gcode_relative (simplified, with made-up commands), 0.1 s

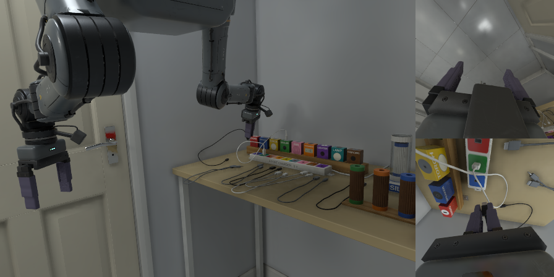R 273 -678 128, 26 -11 -96, -18 97 -16, 15. L 160 241 143, 0 0 -100, 50 -87 0, 94. Base. Camera -570 451 375, 69 -70 -18, -72 -70 -6

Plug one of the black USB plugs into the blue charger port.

T1 G91 G1 X-5.2 Y-3.4 Z-7.9 A2.2 B-4.4 C-3.5 S0.1
